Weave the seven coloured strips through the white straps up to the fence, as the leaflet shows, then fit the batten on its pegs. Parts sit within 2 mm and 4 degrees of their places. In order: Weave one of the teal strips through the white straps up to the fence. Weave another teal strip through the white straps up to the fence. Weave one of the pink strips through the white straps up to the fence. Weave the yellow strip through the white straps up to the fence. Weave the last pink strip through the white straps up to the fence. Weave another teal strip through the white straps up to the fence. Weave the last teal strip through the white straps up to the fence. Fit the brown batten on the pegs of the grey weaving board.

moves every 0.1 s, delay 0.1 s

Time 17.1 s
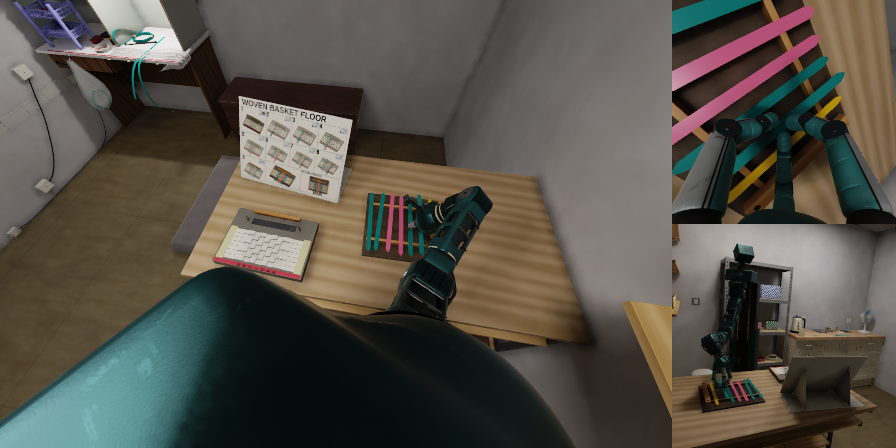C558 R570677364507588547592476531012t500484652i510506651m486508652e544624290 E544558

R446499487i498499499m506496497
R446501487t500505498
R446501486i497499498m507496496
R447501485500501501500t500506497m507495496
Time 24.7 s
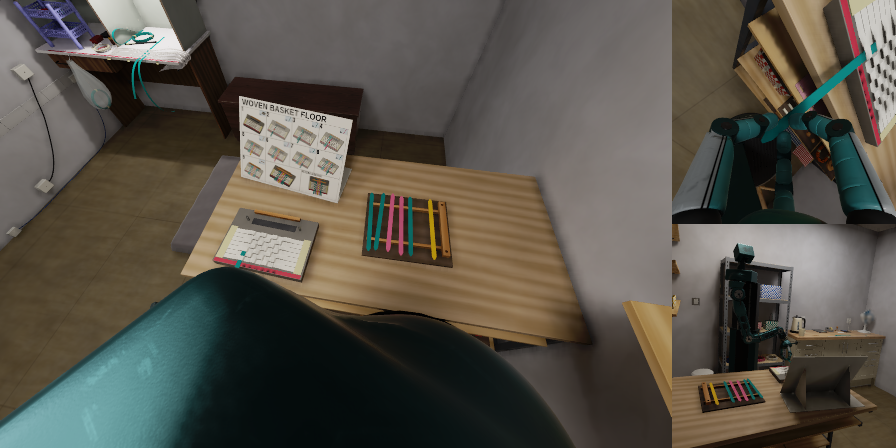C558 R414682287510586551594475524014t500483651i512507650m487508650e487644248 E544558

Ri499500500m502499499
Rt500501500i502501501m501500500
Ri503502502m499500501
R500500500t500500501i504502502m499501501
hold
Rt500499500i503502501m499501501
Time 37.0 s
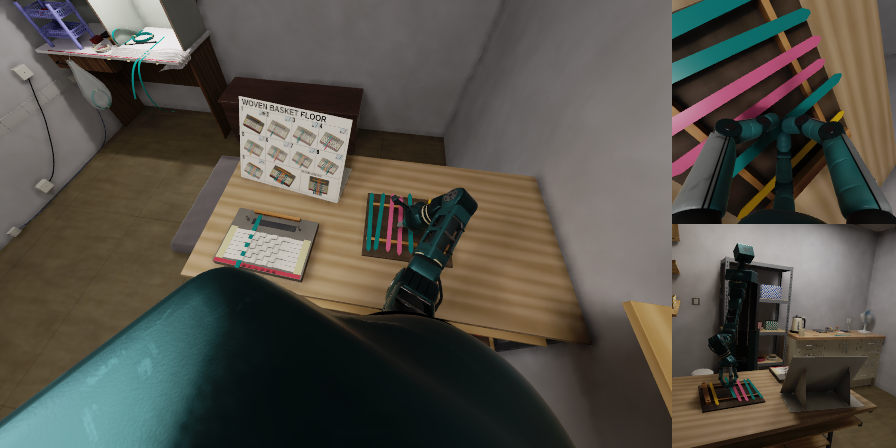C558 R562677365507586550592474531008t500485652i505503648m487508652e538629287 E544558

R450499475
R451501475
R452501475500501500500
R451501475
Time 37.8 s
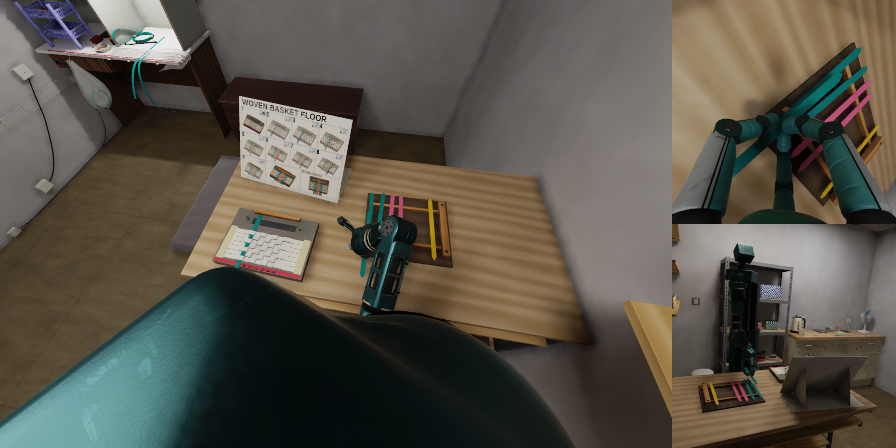C558 R522676344509586551592474529008t500485652i505503648m487508652e515645261 E544558

R451501476
R451500475
R451500475501501500500
R451500475
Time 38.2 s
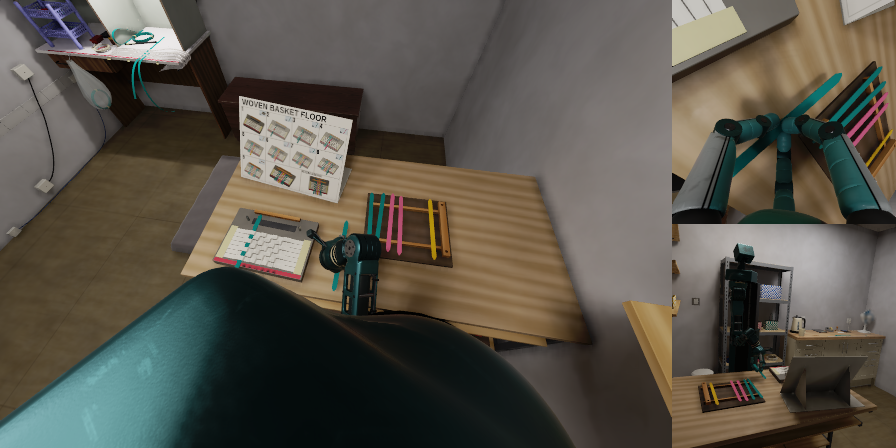C558 R501676333509586550592474528008t500485652i505503648m487508652e510647248 E544558

R451501475
R452501475500500501500
R452500475
R451500475500500501500
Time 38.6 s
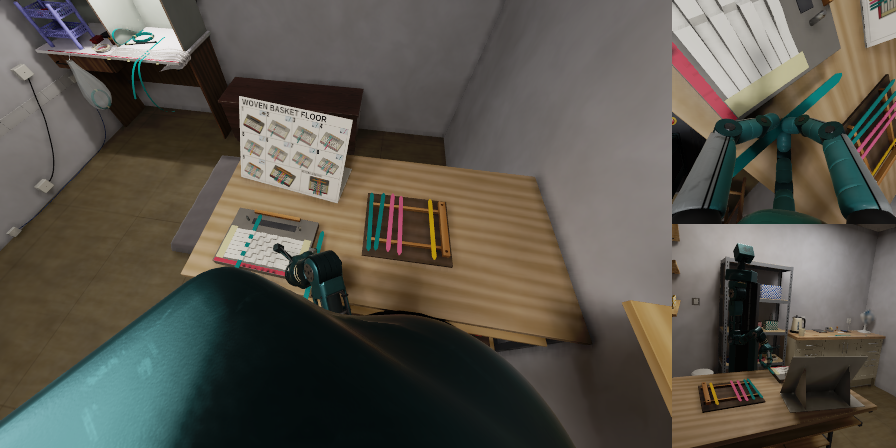C558 R481676323510585551593473526008t500485652i505503648m487508652e510647240 E544558

R450500475
R450500475500501501500
R451500475
R451500474
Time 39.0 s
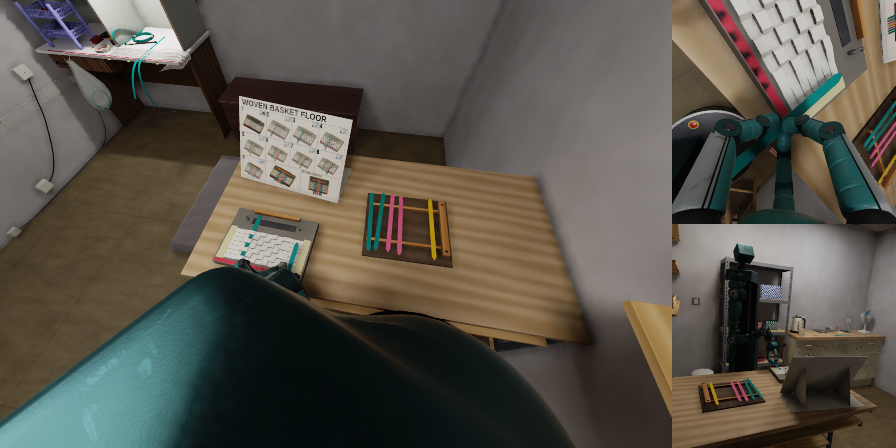C558 R460676312511585551593473525008t500485652i505503648m487508652e511647241 E544558

R451500474
R451500475
R451500475499501501500
R453500476
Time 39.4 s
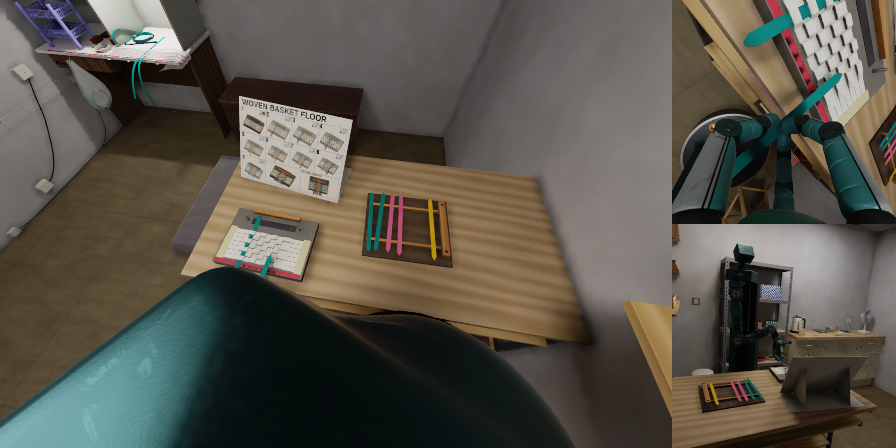C558 R439676301511585551593473524008t500485652i505503648m487508652e503647246 E544558

R457500478
R469502484500500500500
R482504490
R492504495
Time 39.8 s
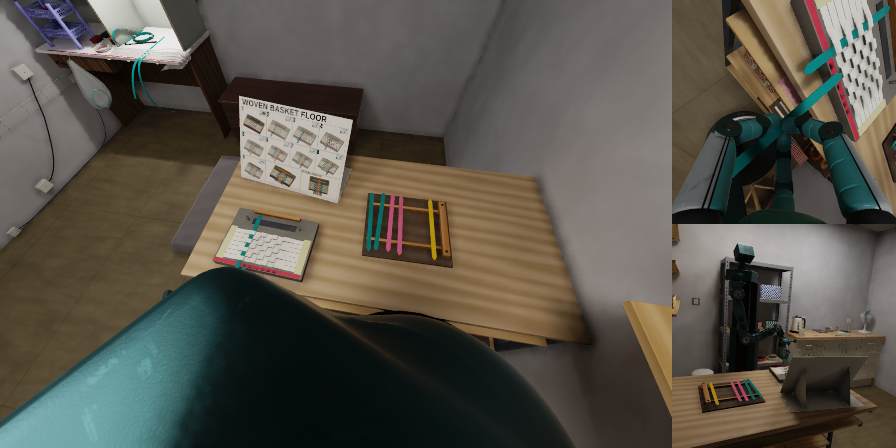C558 R422676292512585551594474523008t500485652i505503648m487508652e491645248 E544558

R497502498
hold
hold
hold
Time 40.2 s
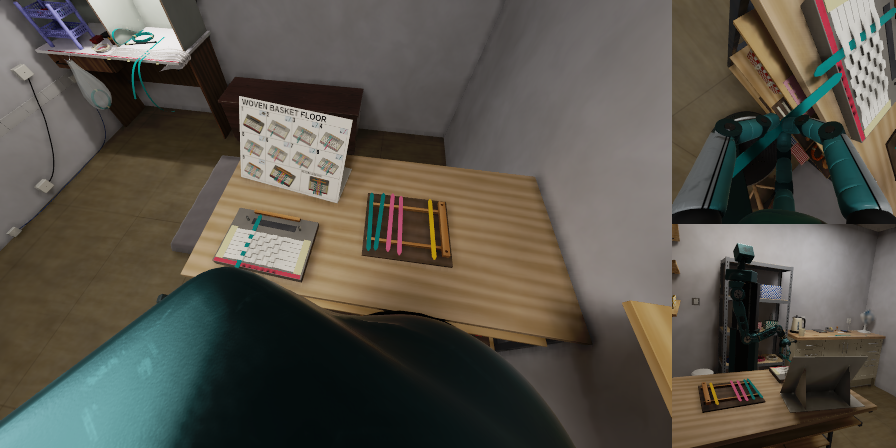C558 R420678290511585551594474523008t500485652i505503648m487508652e489644248 E544558

hold
Rm508495496
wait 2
R501502506499500500500
R502505511498500501500
R503506514
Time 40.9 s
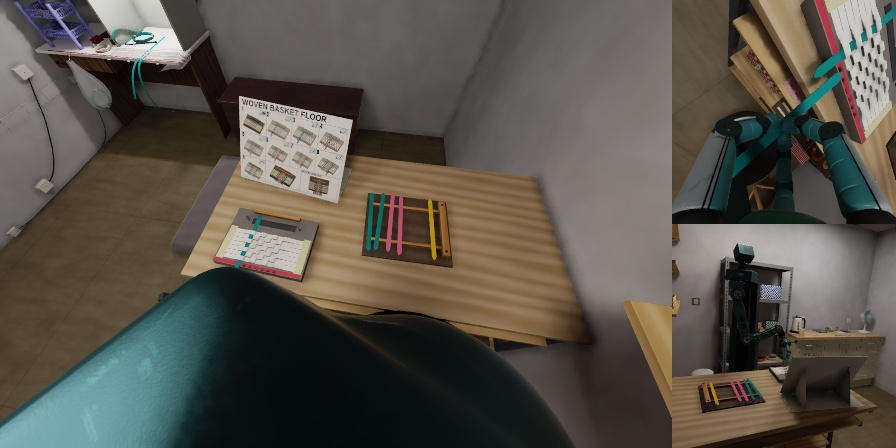C558 R420678292511586550594474524008t500485652i505503648m487508652e490644249 E544558

R503505513
R504503514500499500500
R503502515
R503501516501500500500
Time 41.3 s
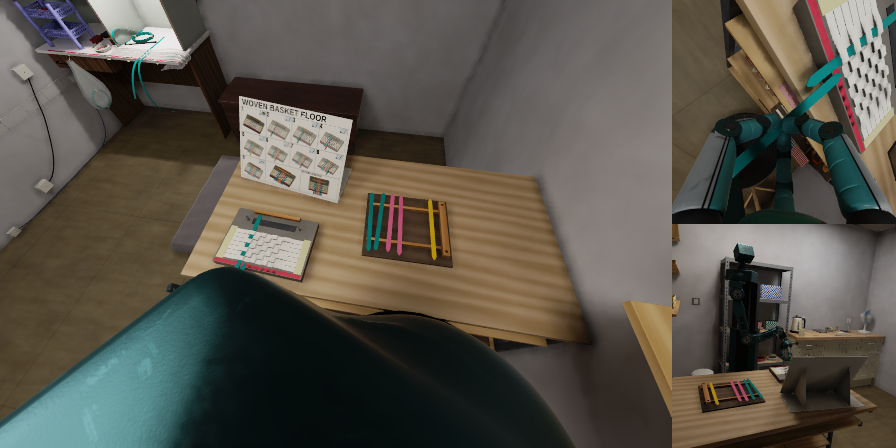C558 R421680298510587549594475525008t500485652i505503648m487508652e490644250 E544558

R504501517
R504501517501500500500
R504501517
R504500516501500500500
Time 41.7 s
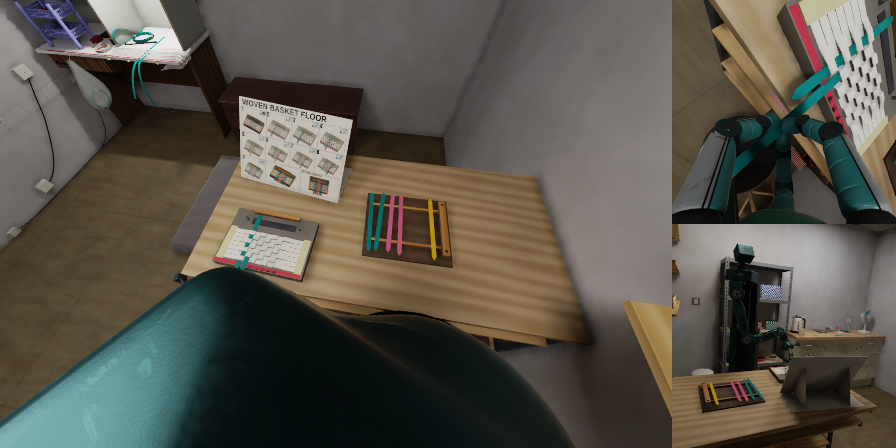C558 R423681305510586550594475524008t500485652i505503648m487508652e490644252 E544558

R503500514
R502501508
R501500503
hold
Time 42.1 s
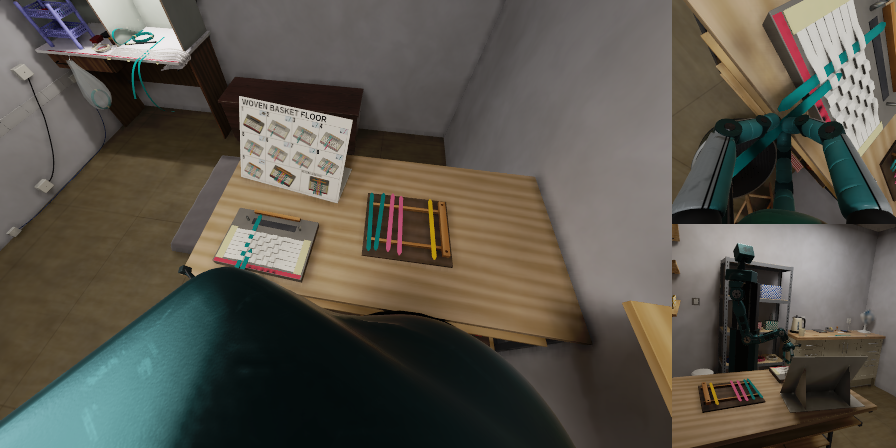C558 R424681310510586551594475524008t500485652i505503648m487508652e490644254 E544558

hold
R500500500t500504498m506496497
Rt500501499m502499499
Rt500499500m499500500
Rt500499500i501501500m499501500
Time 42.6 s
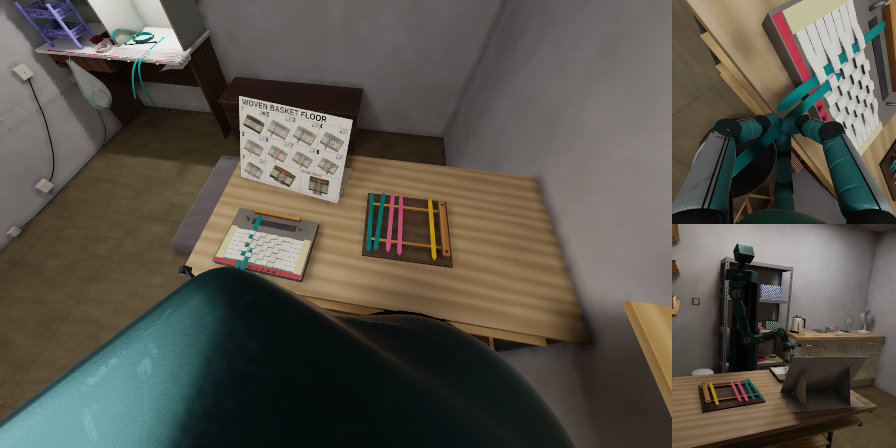C558 R424681310510586551594475524008t500484652i505503648m487508652e490644254 E544558

Rt500499500i502501500m498501500
Rt500498500i503502501m498501500
Rt500495500i508504501m496502500
Ri509505503
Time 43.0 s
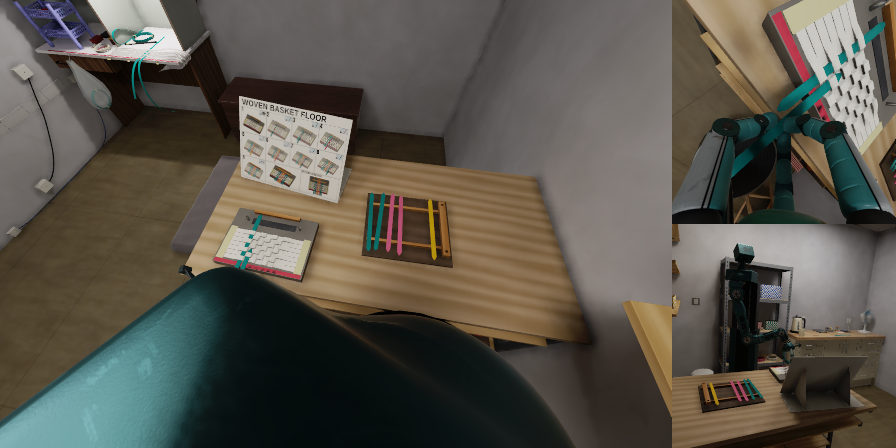C558 R424681310510586551594475524013t500482652i507504648m484509652e490644254 E544558

Ri509505503
Ri507504502
R500500498i504503501m499501500
R498501491
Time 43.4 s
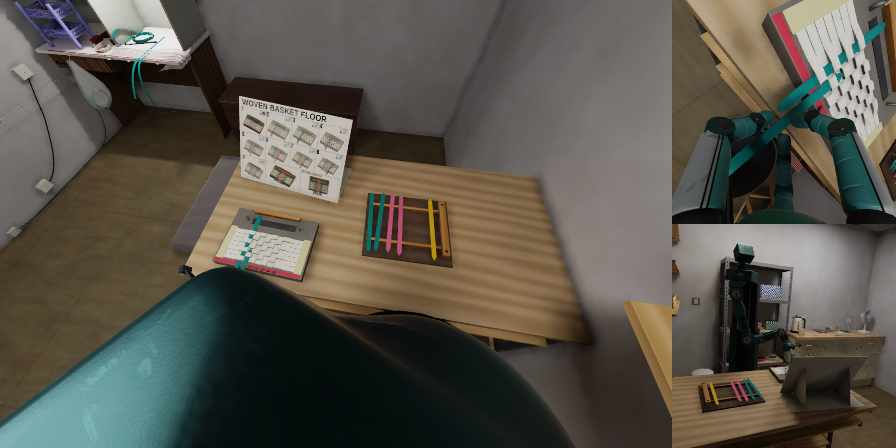C558 R424681310510586551594475524026t500478652i517510651m481511652e490644254 E544558

R496501482i501501501
R494502472
R493502464500500499500t500502500i499499500m502499500
R492502462i497498499m504498499
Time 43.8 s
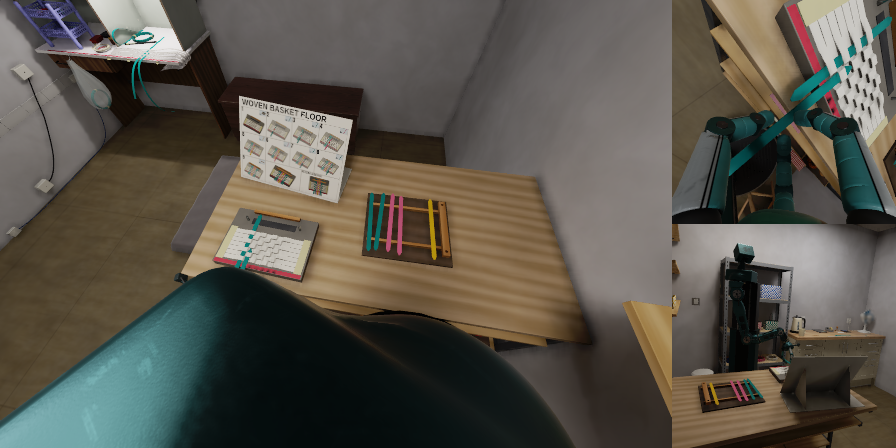C558 R422681303510586551594475524028t500478652i519511652m480511652e490644251 E544558

R492502464t500501500i498499500m501499500
R494502473t500501499i498499499m502499499
R496501483t500505498i494497497m506497497
R498501491t500500501i499500500m501500500
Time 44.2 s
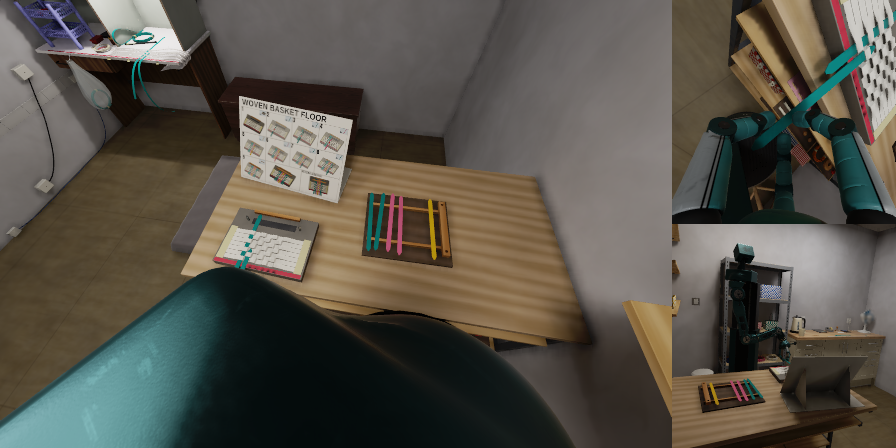C558 R419682288511585551594474524023t500480652i517510652m483510652e491645248 E544558

Rt500502500i497498499m503498499
R500500499t500504499i495497498m505497498
Rt500499501i502501502m498501502
Rm496502502
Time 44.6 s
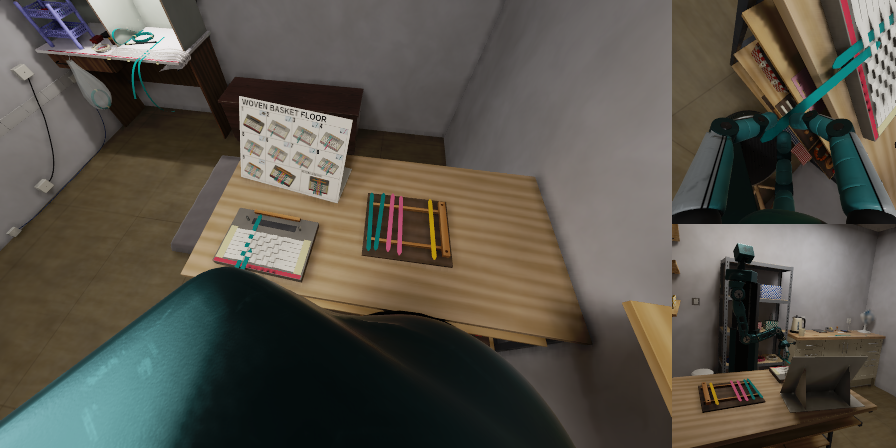C558 R419682286511585551594474524015t500483651i513507650m487508650e491645247 E544558

Rt500496502m494503503
Rt500499500m497502501
Ri501501500m499500500
hold
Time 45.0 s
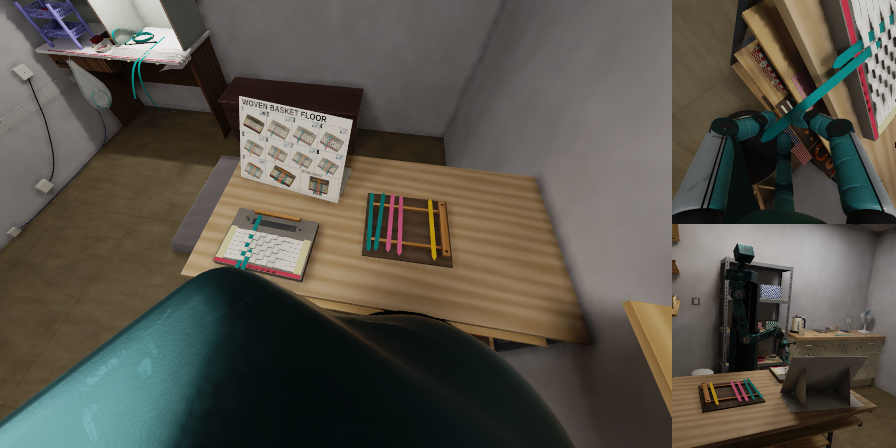C558 R419682286511586551594474524023t500480652i517510653m483510653e491645247 E544558

hold
R500502500
R499503499t500502500i497499500m502499500
R499503499t500505500i496497500m504498500
Rm504498500
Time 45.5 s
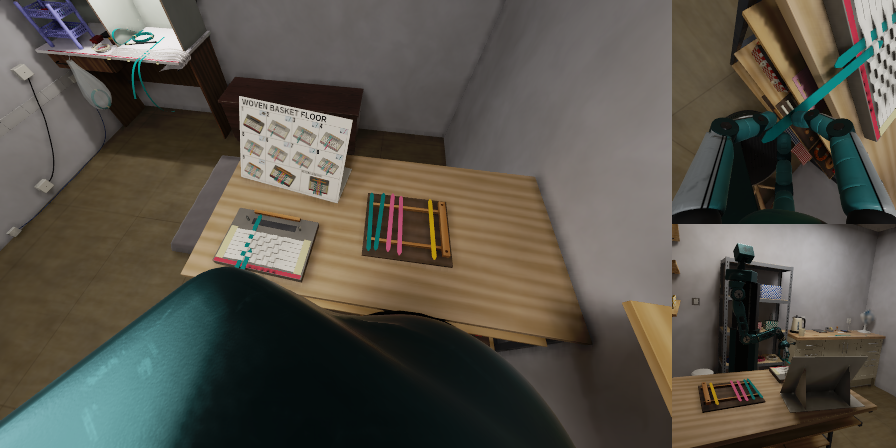C558 R418683286511586551593474524020t500482652i516509653m484509652e491645247 E544558

R500500500t500502499i497498498m503498498
Rt500501499m503498498
Rt500503499i497499499m504498498
R501499501i499499500m503498499
R501496502
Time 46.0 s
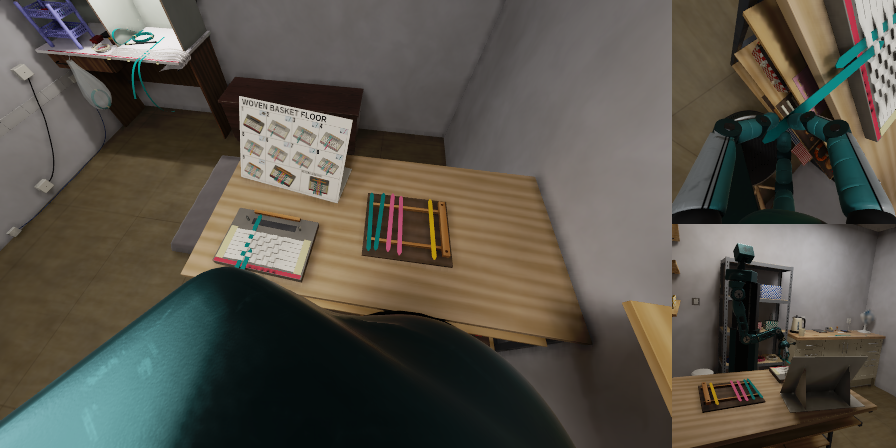C558 R418683286511586551594474524014t500484652i512507651m486508652e491645247 E544558

R502493505i500500501m503498499
R503494512
R505497519
R505499523
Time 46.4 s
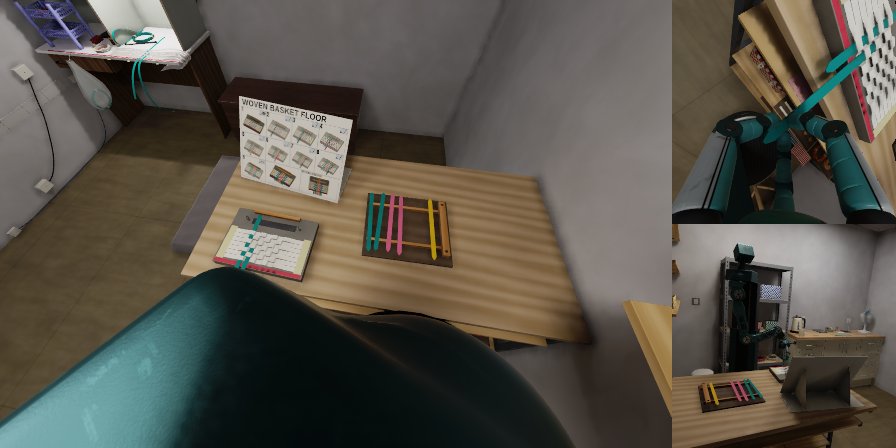C558 R419681289511586551594474524014t500484652i512507652m486508652e491645248 E544558

R505500523
R505500523
R505500523
R505500523
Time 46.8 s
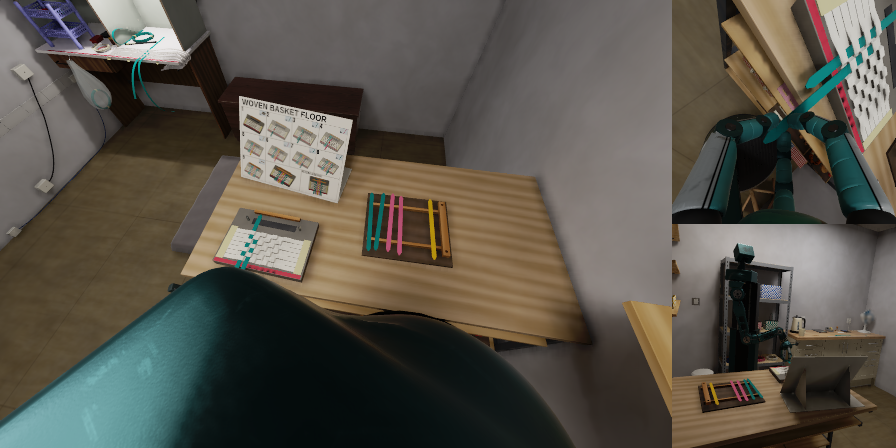C558 R421681299511586551594474524014t500484652i512507652m486508652e490644250 E544558

R505500522
R504499520m503497499
R504500518m503497499
R503500511i498499499m503497499
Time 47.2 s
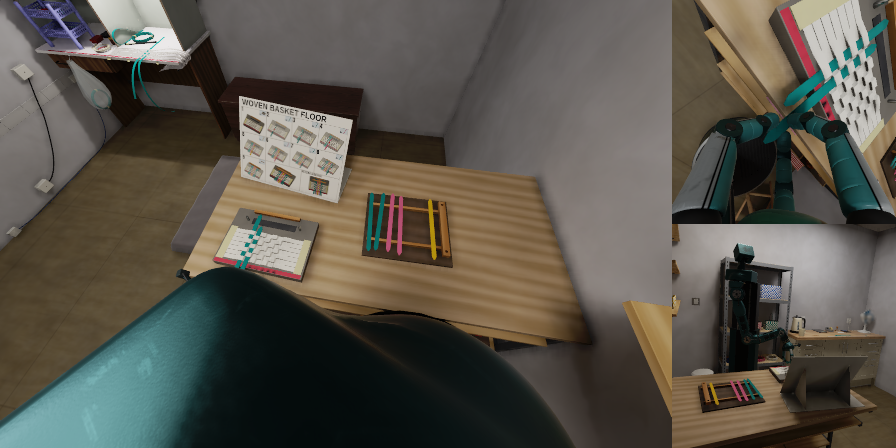C558 R423681308511586551594474524014t500484652i512507652m486508653e490644253 E544558

hold
Ri499500499m503497498
Rm503497498
Rt500502499m502498499
Rt500501500m500499500
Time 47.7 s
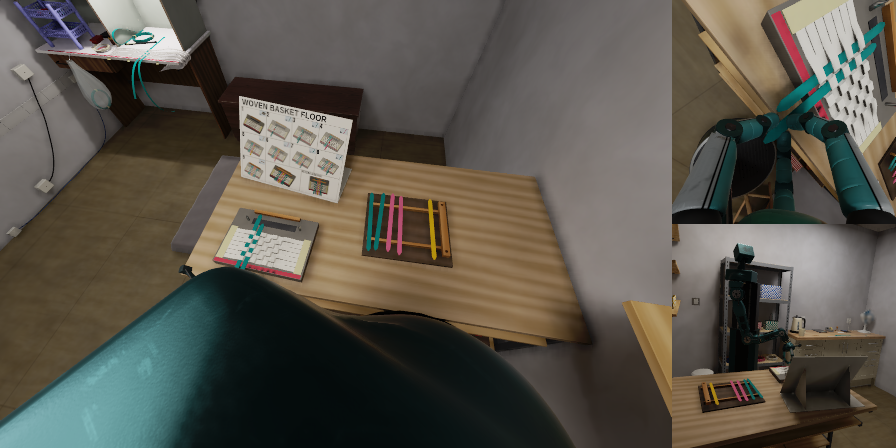C558 R424681310511586551594474524013t500484653i511506651m486508653e489644254 E544558

Rt500499500m499500500
Ri501501500m499501500
Rt500498500i502501501m498501500
Rt500497500i503502501m498501500
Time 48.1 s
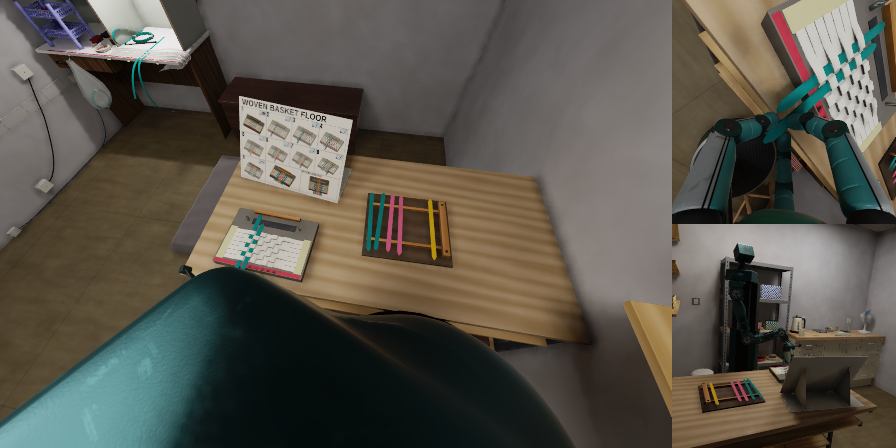C558 R424681310511586551594474524015t500483653i511507651m484509653e489644254 E544558

Rt500494500i507504501m495503500
Rm496502500
Ri505503500
hold
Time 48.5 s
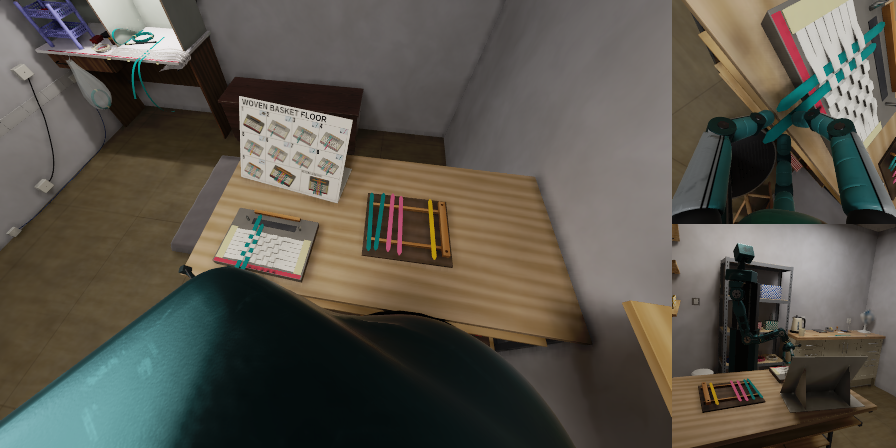C558 R424681310511586551594474524027t500477653i517510652m480511653e489644254 E544558

R499500498
R498500490
R496499480t500501500m501499500
R493499470
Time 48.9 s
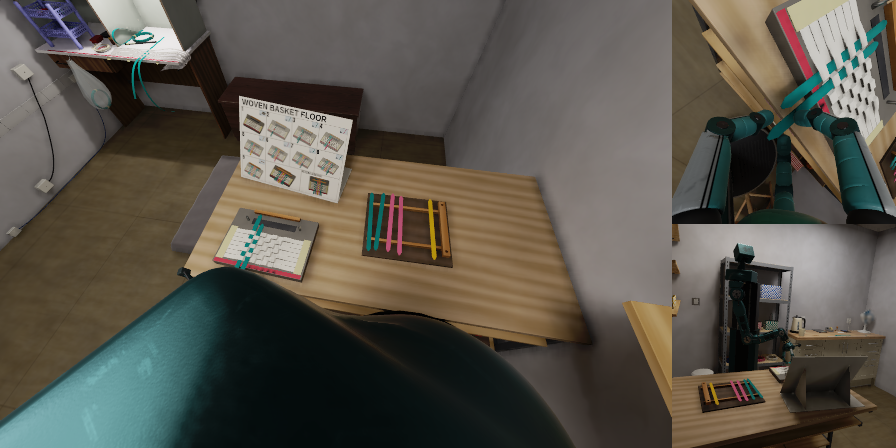C558 R423681307511585551594474524029t500477653i519511652m480512653e490644253 E544558

R493501466t500503500i498499501m503498500
R495506476t500506500i496498501m505497500
R498511491499500501500i496498500m505497500
R501510505t500506499i494497499m506497499
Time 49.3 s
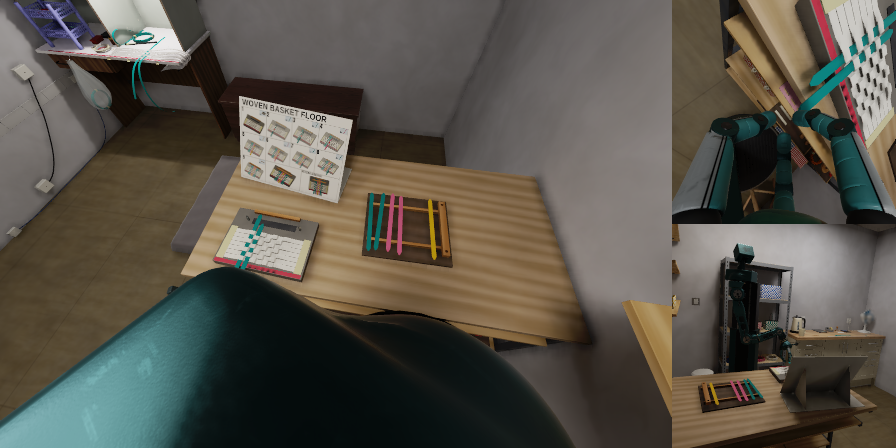C558 R421682296511585551594474524021t500482653i517510653m484509653e491645250 E544558

R503506513t500502499i497498499m503498499
R503502515500500500500t500502499i496498498m503498498
R503500514t500500501i499500500m501500500
R503499513t500501500i498499499m502499499
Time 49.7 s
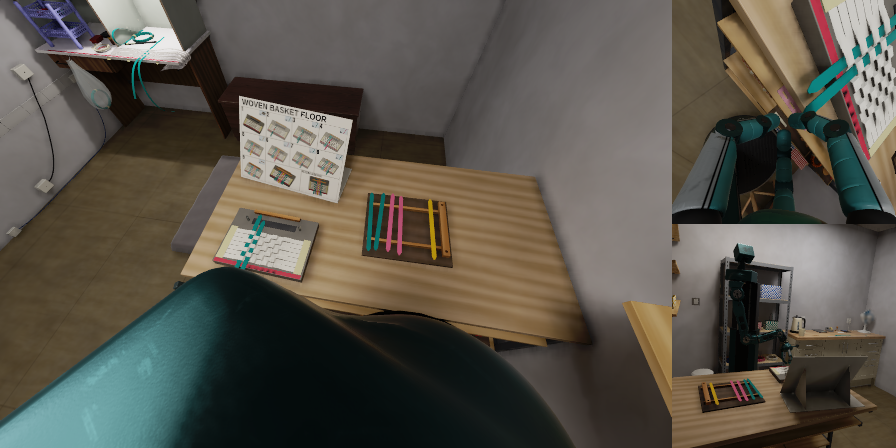C558 R422685301511586550594475524012t500485652i512507652m488507652e491645250 E544558

R503499512
R502500510t500502500i500500501m501500501
R502500509t500502500i499500500m501499500
hold
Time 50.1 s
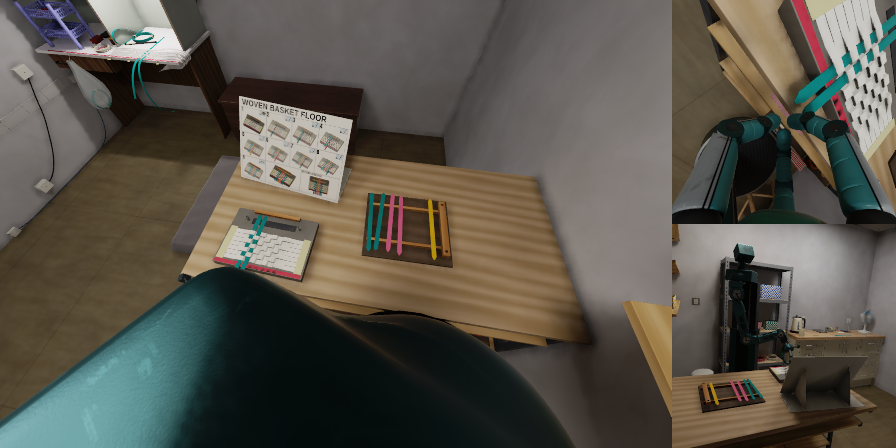C558 R423685306511586550594475524010t500487652i512507652m489506652e491644252 E544558

hold
Rt500500501i501501502m499500501
Rt500499500
Ri502501502
R501493498
R502482495i503502502m499500500
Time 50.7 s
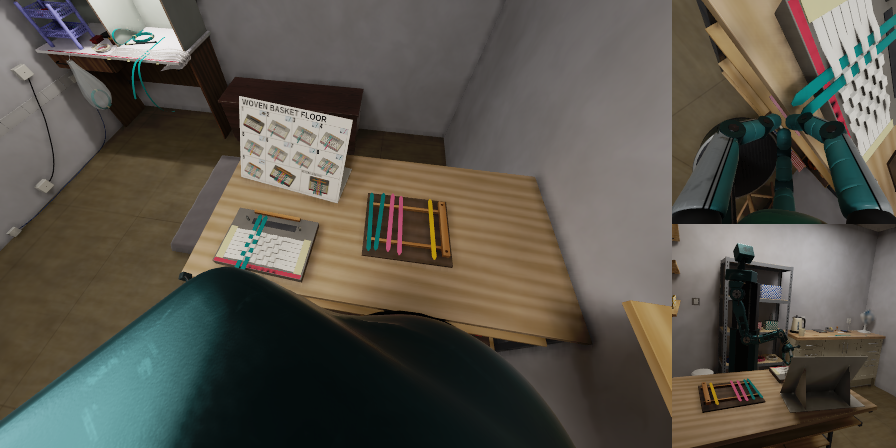C558 R423684306510586550594475524008t500487652i510506652m489506653e491644253 E544558

R513479503i502501501
R530483517t500499501i501500500
R543489528t500499500i500500499m499501500
R547492532t500499500
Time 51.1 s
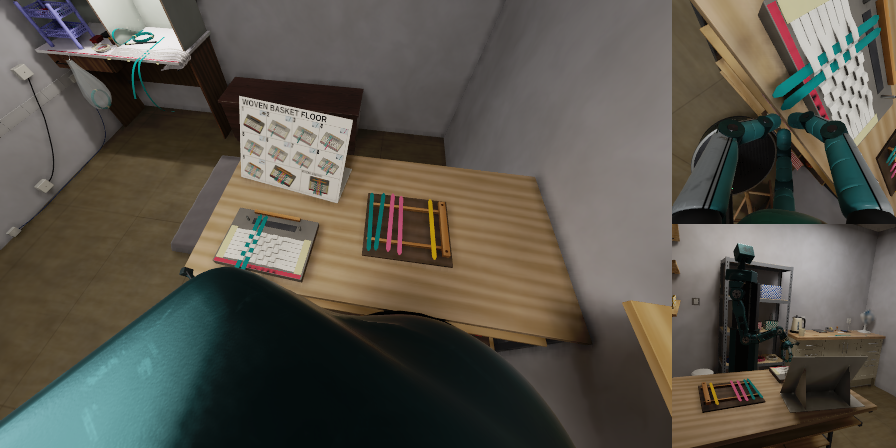C558 R429677309510586550594475524011t500486652i512507653m488507653e493645253 E544558

R547494532500499499500t500499500i501501500m499501500
R548495531500499499500i501501500
R548496530t500498500i502501500m499501500
R549497529500500500500t500499500i501500500
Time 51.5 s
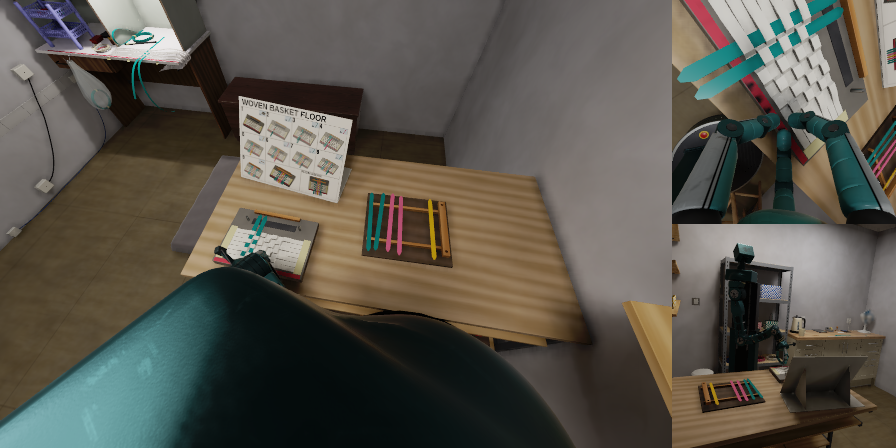C558 R449674322510586550593475525013t500485652i513507653m487507653e500646253 E544558

R550498527t500498500i502501500m498501500
R551498526500500499500t500499500i501500500m499501500
R551499525500499499500t500498500i502501500m498501500
R551499525t500499500i501500500
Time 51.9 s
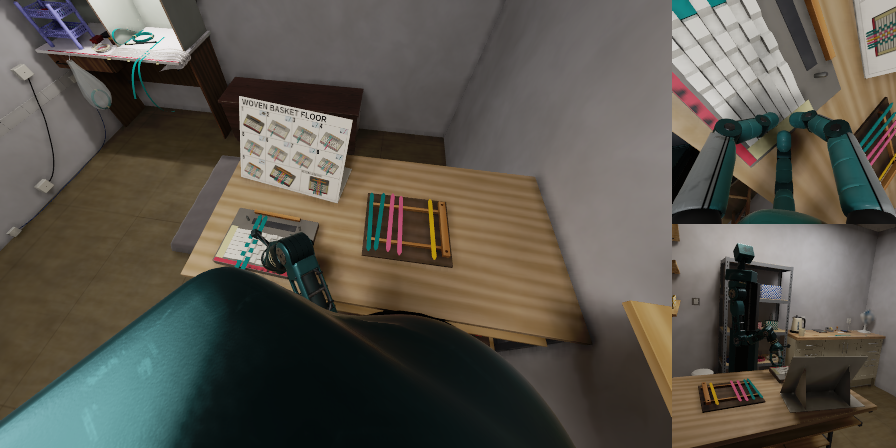C558 R470673334509586550593475526016t500483652i514508653m486508653e504646254 E544558

R552499523t500498500i502501500m498501500
R552499522t500499500i501500500m499500500
R553498520500500499500t500498500i502501500m499501500
R554499519t500499500
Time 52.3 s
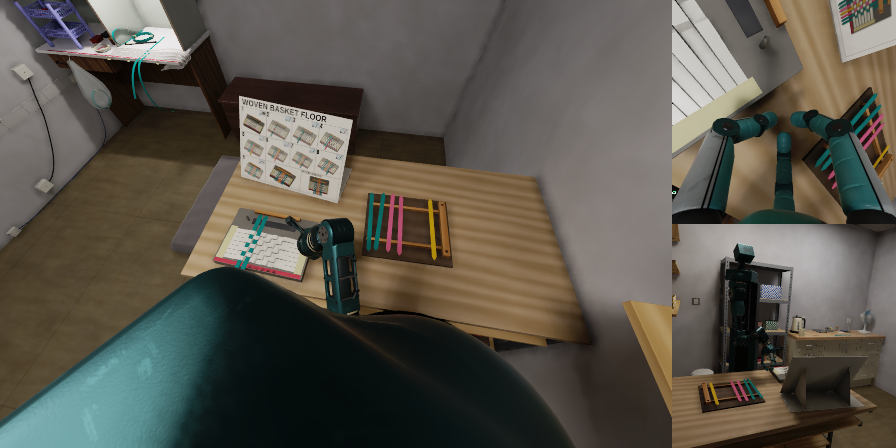C558 R491673344509586550593475527020t500481652i516509653m484509653e508645260 E544558

R554499518499500499500
R554499517
R554499515500499500500
R555500514500499500500
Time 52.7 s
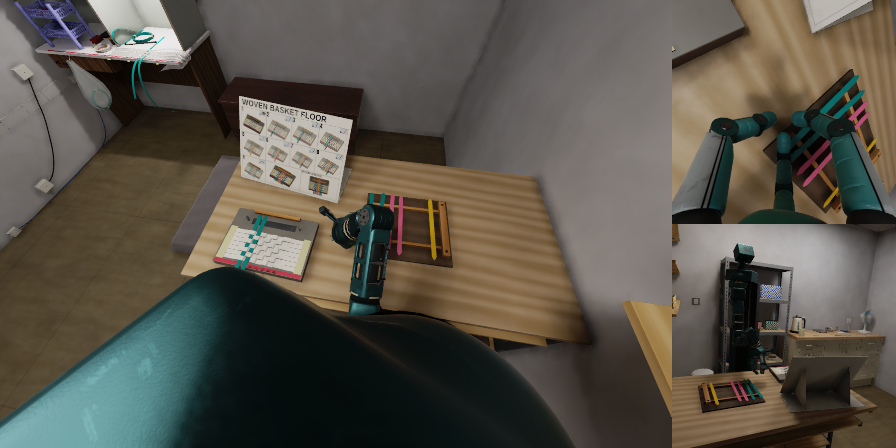C558 R514672352509587549593475528022t500481652i517510653m483510653e514643268 E544558

R556502513
R555503512
R553504511
R551505509500500499500
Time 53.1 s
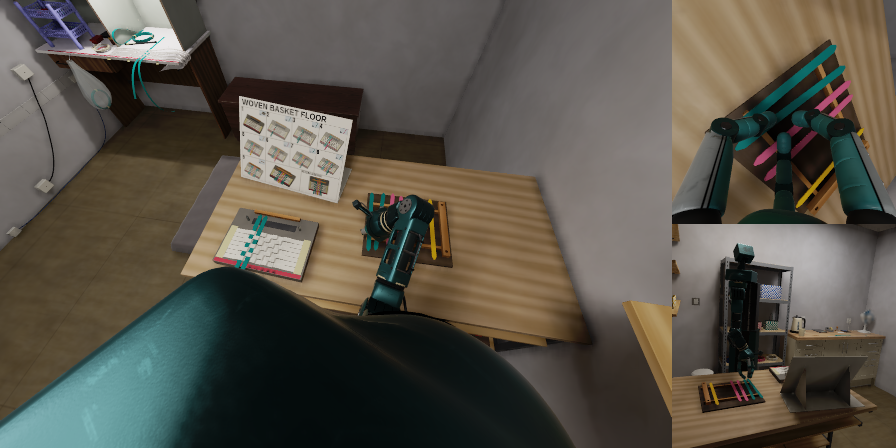C558 R537673358508587550593475529022t500481652i517510653m483510653e524639277 E544558

R541506507
R526506504
R513505502
R506503501
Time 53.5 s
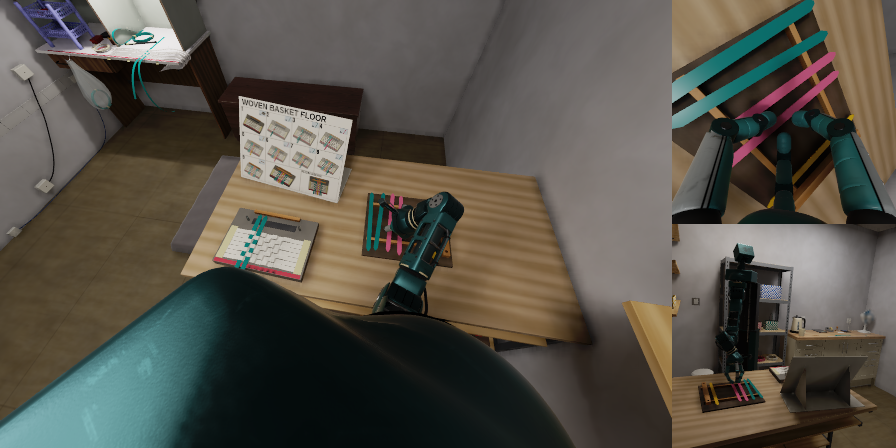C558 R554676361508587550592475529022t500481652i517510653m483510653e533634282 E544558

hold
hold
hold
hold
hold
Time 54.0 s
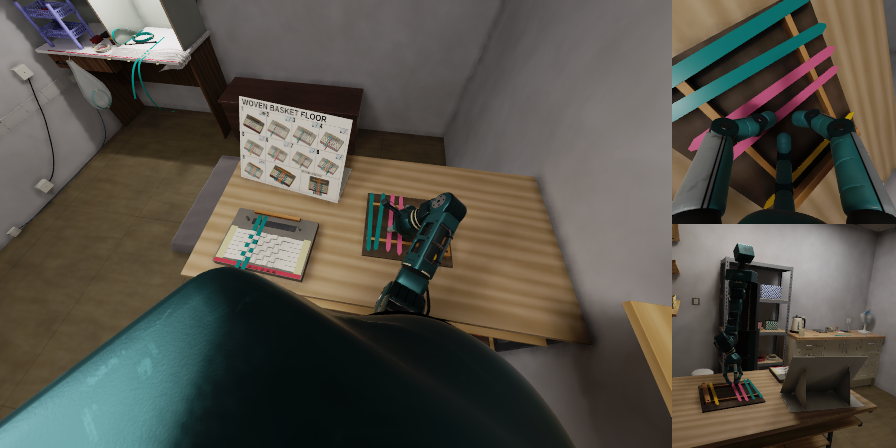C558 R556676361508586550592475529022t500481652i517510653m483510653e534633282 E544558

R500505507499499500500
R501510513
R502511515
R502511511500500501500
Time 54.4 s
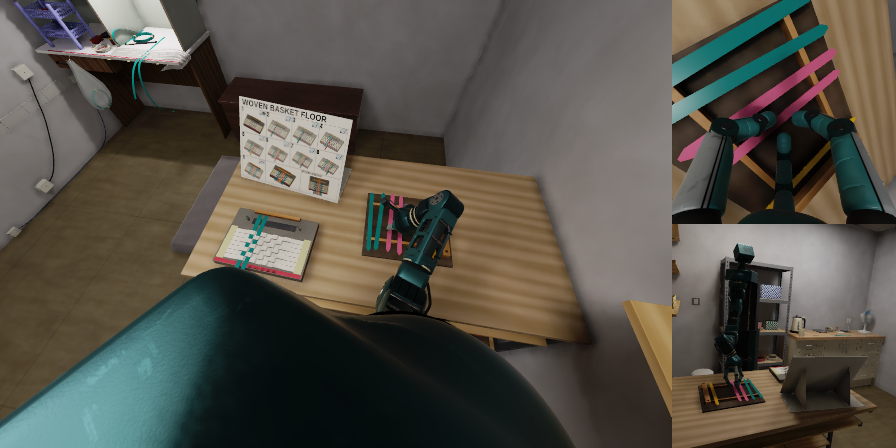C558 R556679365508587549592475530022t500481652i517510653m483510653e534632285 E544558

R501509508
R501508505
hold
R500501501
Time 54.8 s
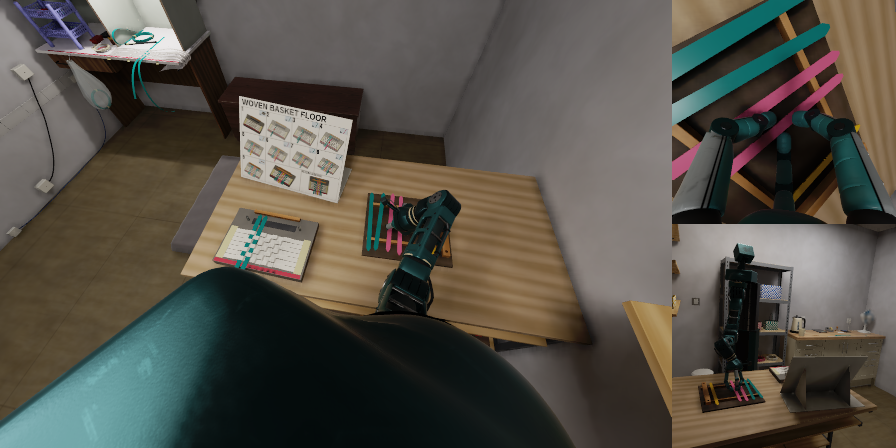C558 R557683368507587549592476530022t500481652i517510653m483510653e536629288 E544558

hold
Rt500503500i497498500m503498500
Rt500502499i497498499m503499499
Rt500505498i493496497m507496497
Rt500501500i499500500m501500500
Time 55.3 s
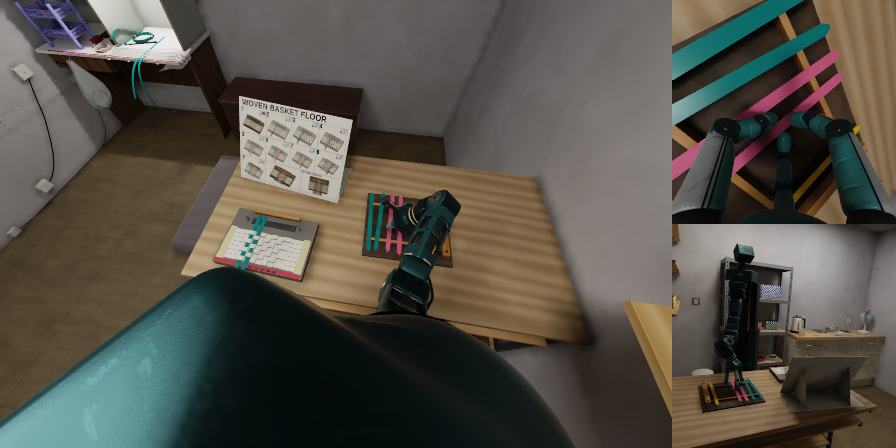C558 R556683368507587549592476530017t500483652i515508652m485508652e536629288 E544558

Rt500503499i497498498m504498498
Rt500506497i494497497m508496496
Rt500506497
Rt500505498m507496497
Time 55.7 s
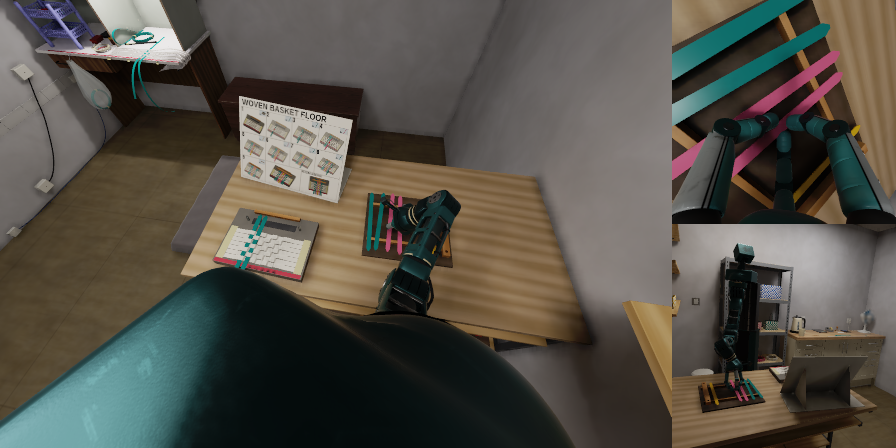C558 R556683368507587549592476530011t500484651i509505649m487508651e536629288 E544558

hold
hold
hold
hold
R499489499
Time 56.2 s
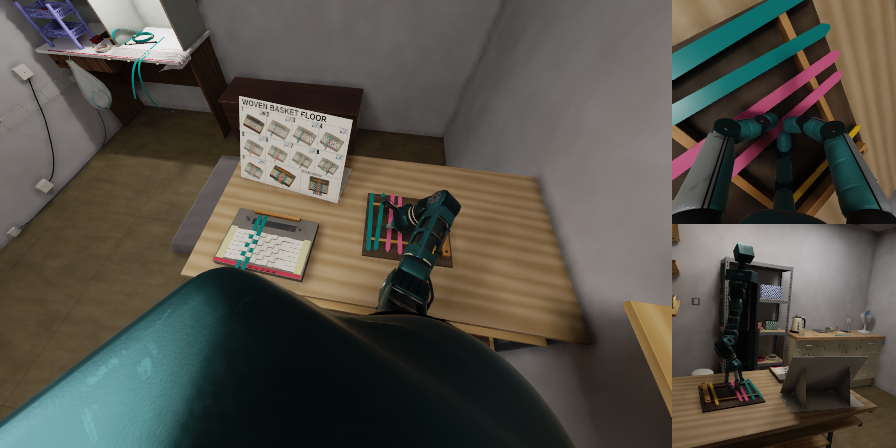C558 R556683368507587549592476530009t500484652i507504648m487507652e536629288 E544558

R495479497
R480480489
R465488480
R455496474500501500500
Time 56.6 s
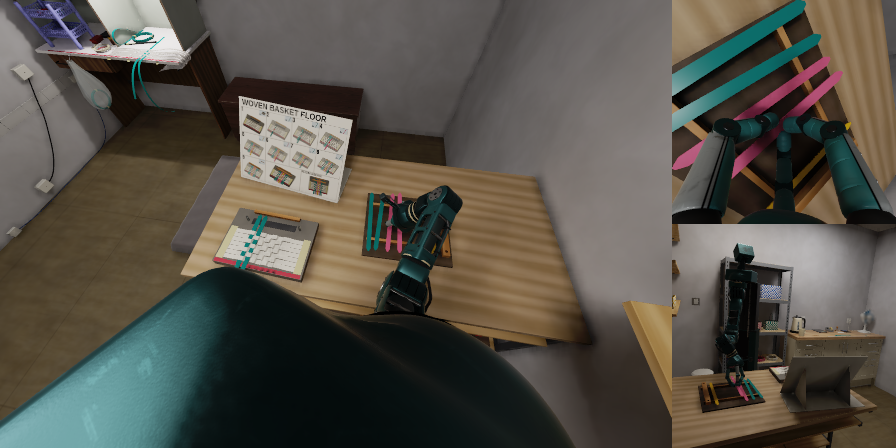C558 R553677366507587549592476530009t500484652i507504648m487507652e533631286 E544558

R452499472
R451501472
R452501472
R453501472500501500500
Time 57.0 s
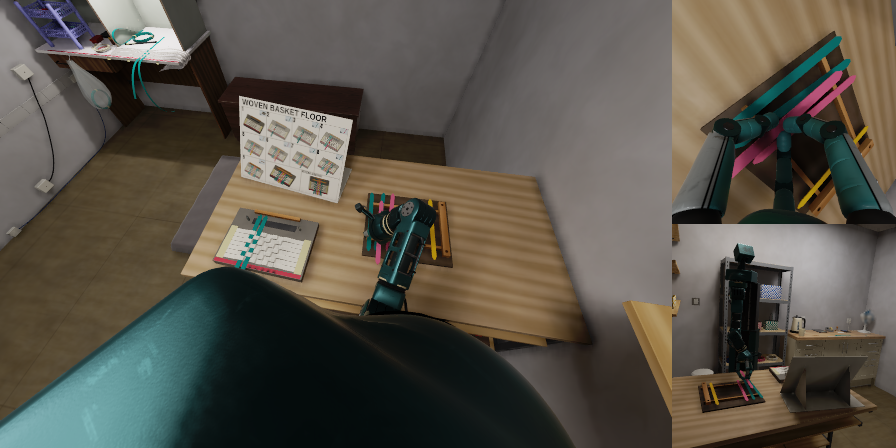C558 R534676354508587549592475529009t500484652i507504648m487507652e522640273 E544558

R453501473
R452501473
R452500472
R453500472
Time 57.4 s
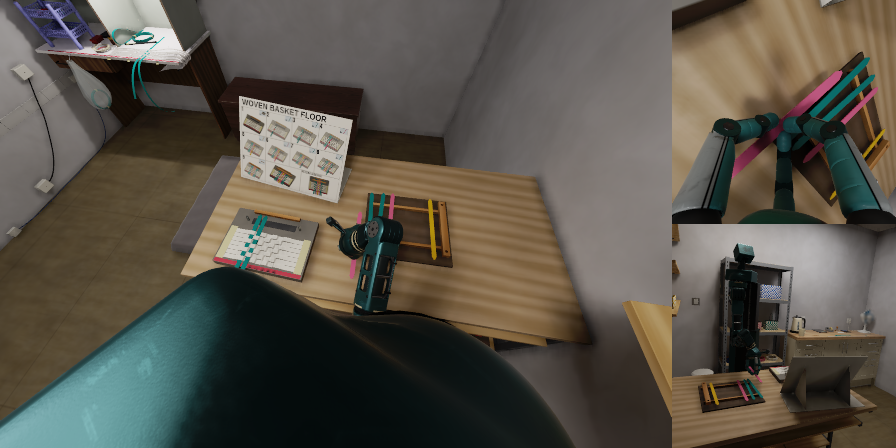C558 R514676343509587549593475528009t500484652i507504648m487507652e513645259 E544558

R453501473
R452501473500501501500
R452500472m505496497
R453500472
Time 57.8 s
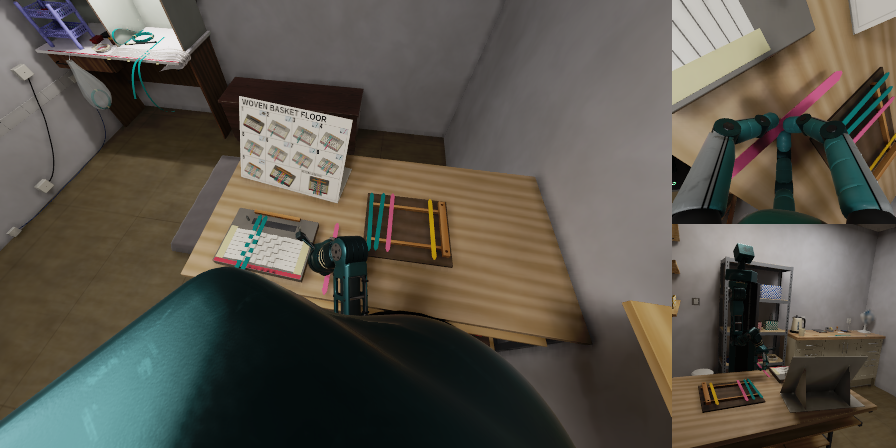C558 R494676331509587549593475527009t500484652i507504648m487507652e509647247 E544558

R453500473501500500500
R452500473
R452500472500500501500m505496497
R452500472t500506497m505496497
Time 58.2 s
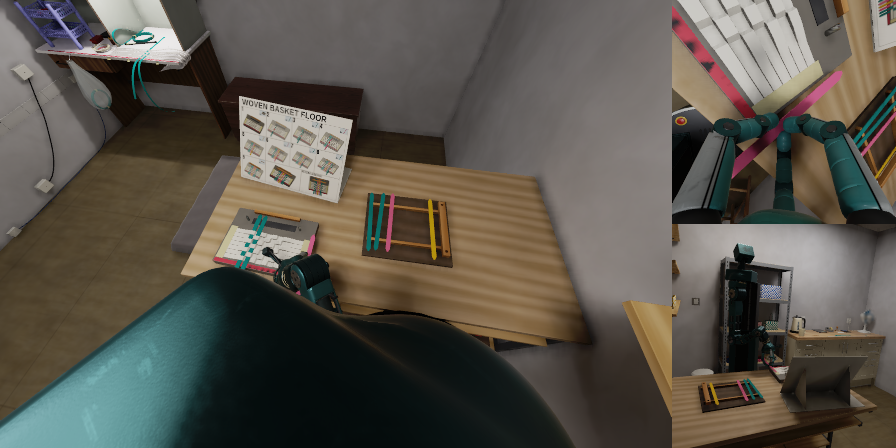C558 R474676319510586549593474526009t500484652i507504648m487507652e511647240 E544558

R452500472m505496497
R452500472500500500500m505495497
R452501472t500505498m505495497
R452500472500501501500m506495497
